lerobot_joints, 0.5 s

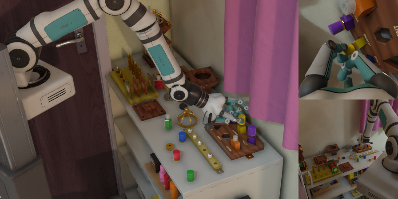R joints 42 58 100 10 -35 -112, 572 -501 85, 55 -63 -55, 61 75 -26, 20, tips 0 -15 145, -22 7 87, -9 -14 111, -12 18 149, -39 -13 146. Torso joints 766. Base. Camera -594 -1286 1115, 57 61 -55, 69 -72 -8
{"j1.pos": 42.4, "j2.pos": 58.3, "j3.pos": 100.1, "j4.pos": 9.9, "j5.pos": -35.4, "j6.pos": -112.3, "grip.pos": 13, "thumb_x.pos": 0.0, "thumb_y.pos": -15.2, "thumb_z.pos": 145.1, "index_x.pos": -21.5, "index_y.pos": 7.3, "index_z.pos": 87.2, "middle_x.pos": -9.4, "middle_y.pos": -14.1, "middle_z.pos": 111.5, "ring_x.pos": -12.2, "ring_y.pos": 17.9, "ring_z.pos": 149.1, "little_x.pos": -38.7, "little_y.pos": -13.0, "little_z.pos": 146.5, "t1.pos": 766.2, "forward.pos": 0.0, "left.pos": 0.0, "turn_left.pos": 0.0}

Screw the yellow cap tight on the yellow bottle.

{"j1.pos": 33.7, "j2.pos": 60.0, "j3.pos": 91.9, "j4.pos": 63.6, "j5.pos": -35.3, "j6.pos": -140.4, "grip.pos": 3, "thumb_x.pos": 0.0, "thumb_y.pos": -2.0, "thumb_z.pos": 137.3, "index_x.pos": -20.1, "index_y.pos": 6.6, "index_z.pos": 93.4, "middle_x.pos": -11.5, "middle_y.pos": -16.4, "middle_z.pos": 104.8, "ring_x.pos": -2.3, "ring_y.pos": -1.0, "ring_z.pos": 137.9, "little_x.pos": -38.6, "little_y.pos": -13.0, "little_z.pos": 146.4, "t1.pos": 766.1, "forward.pos": 0.0, "left.pos": 0.0, "turn_left.pos": 0.0}
